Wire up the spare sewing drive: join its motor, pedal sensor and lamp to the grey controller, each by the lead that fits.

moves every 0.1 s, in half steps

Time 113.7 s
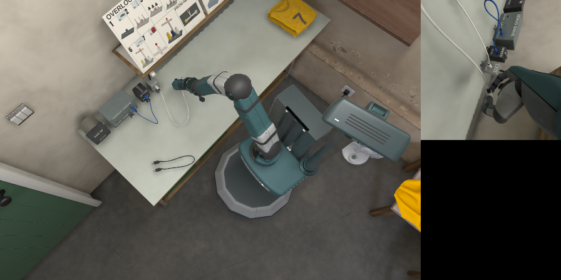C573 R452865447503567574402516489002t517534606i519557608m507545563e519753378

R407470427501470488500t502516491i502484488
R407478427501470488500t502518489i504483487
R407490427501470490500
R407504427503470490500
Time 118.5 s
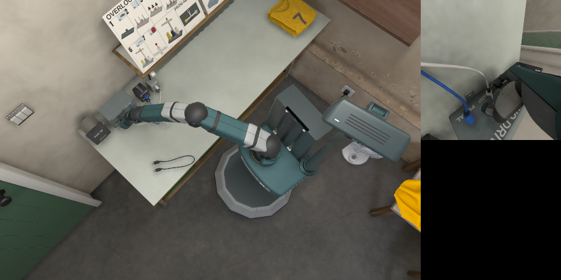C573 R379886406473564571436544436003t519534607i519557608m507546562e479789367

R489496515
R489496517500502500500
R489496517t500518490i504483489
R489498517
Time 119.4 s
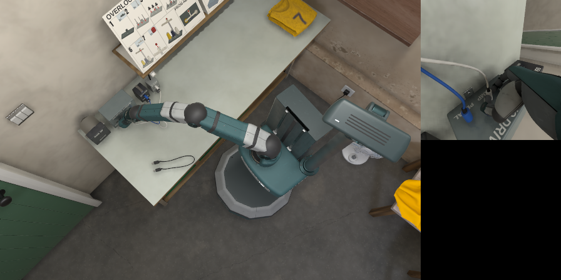C573 R377886408473565572436544437003t521534607i519557607m507546562e479790367

R502500498t498510494i502490495
R504500498t498508496i500491496
R504500494t500505497i497493496
R502498494500498500500t501504498i499494496
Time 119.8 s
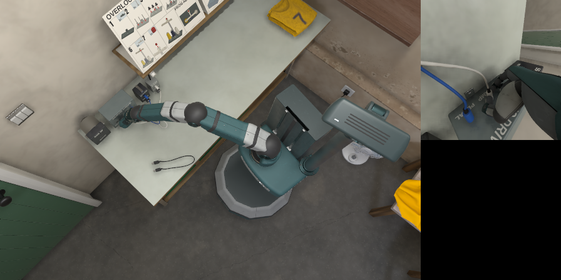C573 R378886408473564572436543437003t518534606i519557609m507546562e479789367

Ri501494496
R502500496
Rt501504498
Ri501495497
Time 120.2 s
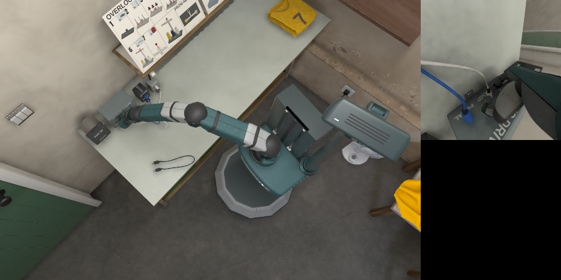C573 R378886407472564572436543436003t518534607i519557608m507546562e479789367

Rt501503499i501497498
R504500498t500501499i500499499
Rt500499500i500501500
Rt500496501i499504500
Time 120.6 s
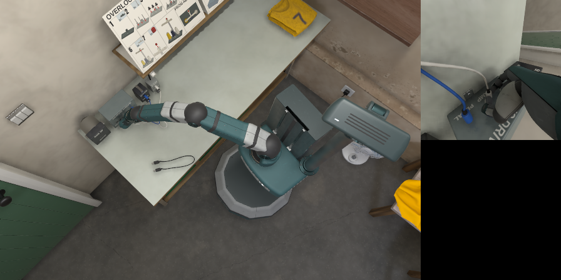C573 R378886407472564572436544436004t518533607i519557608m507546562e479789367

R502500502t500494501i499506500
Rt500492500i499509499m500499505
Rt499497499i499507500m500499506
Ri500504500m500500506
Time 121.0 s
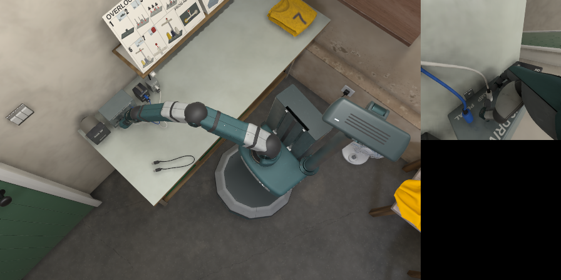C573 R378886407472564572436544436015t518526607i517566608m507545566e479789367

R500500498i500501500m500500506
R500496496m500499505
R500488494m500499504
R503478488m500499503
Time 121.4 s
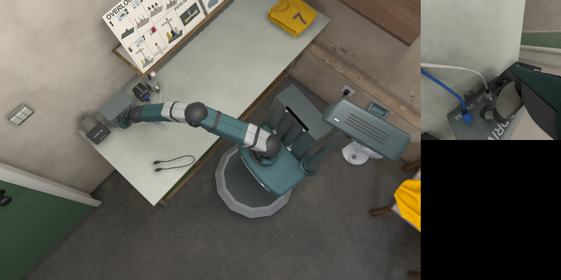C573 R378885406472564571437544436014t517527607i517567608m507544573e479788367

R507468481500498500500
R516458471500496500500
R525452466500496500500
R529452464500496500500
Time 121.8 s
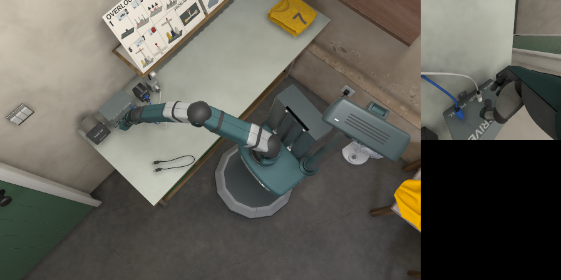C573 R382876400470564571438543435014t517527607i517567608m507543574e483779363

R527458466500496498500
R522470476
R515482485500498500500
R507492492
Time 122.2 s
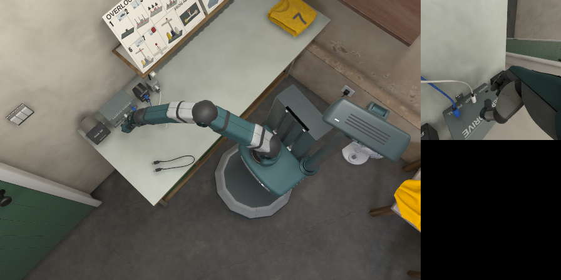C573 R387869395469564570440543433014t517527607i517567608m507543574e488771360

hold
R500500500
hold
B500500502
B500500511
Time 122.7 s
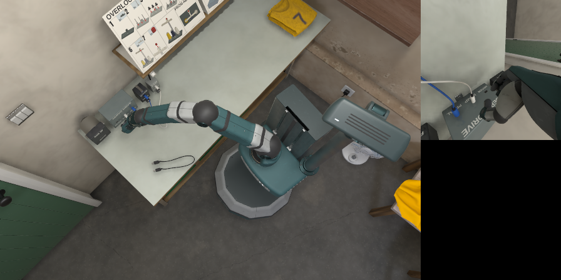C573 R387869394468564570440543433014t517527607i517567608m507543574e489770360

B500500528
R500500496 B500500545
B500500554
B500500552
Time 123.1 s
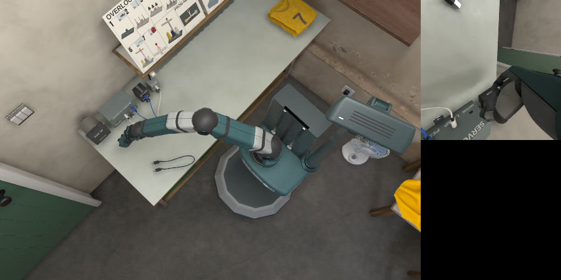C573 R383869372460564566448543426014t517527607i517567608m507543574e488770351

B500500543
B500500528
B503500510
R500500502 B513500500
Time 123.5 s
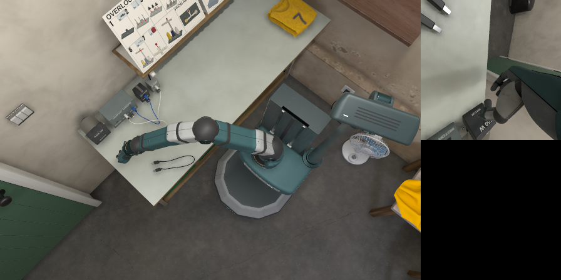C573 R382869355454564562455543422014t517527607i517567608m507543574e488770343

B529500498
R496502496500500498500 B542500500
B550500500
B551500501
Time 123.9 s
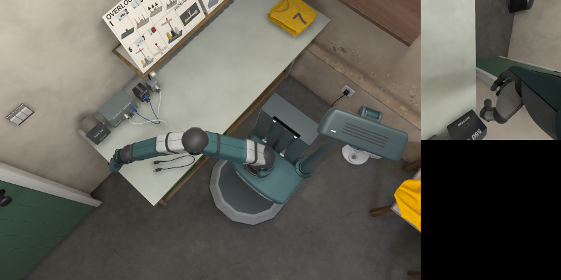C573 R371869343455564562455544422014t517527607i517567608m507543574e477771331

B544500501
B533500500
B517500500
hold
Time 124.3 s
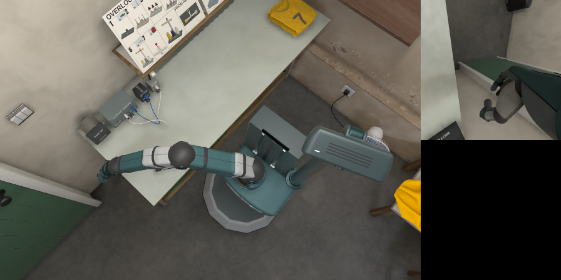C573 R360869332455564562455544422014t517527607i517567608m507543574e468771320

hold
hold
hold
hold
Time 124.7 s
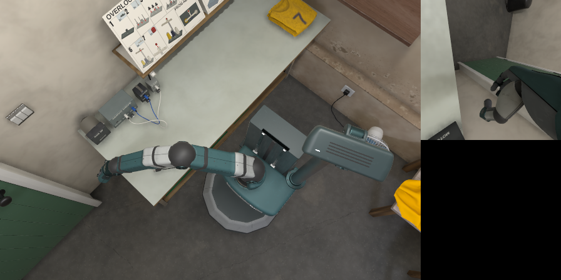C573 R361869332455564562455544422014t517527607i517567608m507543574e468771320

hold
hold
hold
Rt500499502i499502504
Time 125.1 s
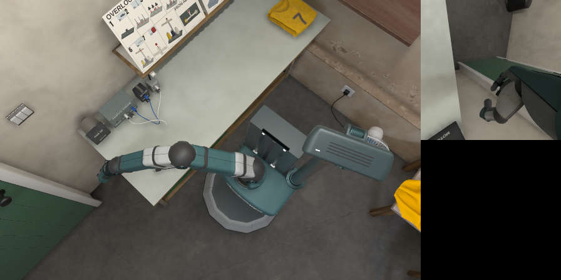C573 R361869332455564562455544422014t517527607i517567608m507543574e468771320

Rt501492511i498511513
Rt501480517i497526517
Rt500468514i499533511
Rt500469506i500523504
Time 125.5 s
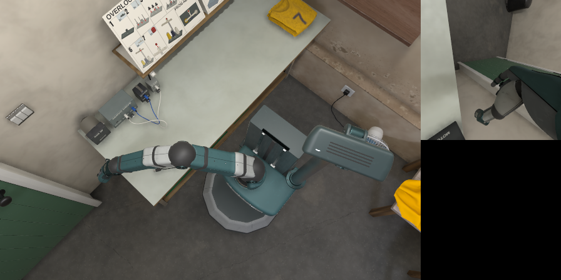C573 R361869332455564562455544422045t518508623i514592625m507543574e468771320

Rt498480500i501511500
Ri501505499
Rt498498499
Rt499502501i500497501
